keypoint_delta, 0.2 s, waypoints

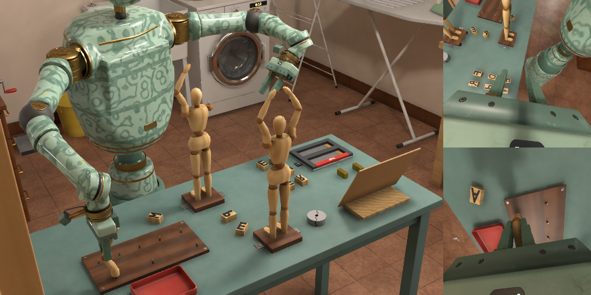R -344 946 1180, 1 100 -1, -49 1 87, 16. L 125 772 1812, -58 71 -40, -54 3 84, 41. Base. Camera 1049, -2 48 88, 100 4 0

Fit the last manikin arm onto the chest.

R504471503492499515508499487 L500500500 B500500500
